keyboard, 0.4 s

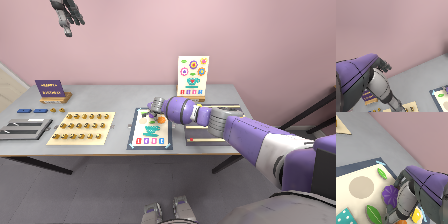R -99 598 446, -1 100 0, -40 0 92, 33, tips 14 14 109, 15 79 109, 7 44 67, -10 42 59. L -285 104 418, 0 100 0, 20 0 -98, 96, tips 15 12 123, 21 -106 124, 4 -106 125, -13 -107 122. Base. Head -11 52. Camera 596, 0 78 62, 100 0 0

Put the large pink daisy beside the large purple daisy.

R> d1 z7 thumb 0 -3 4 index 0 2 3
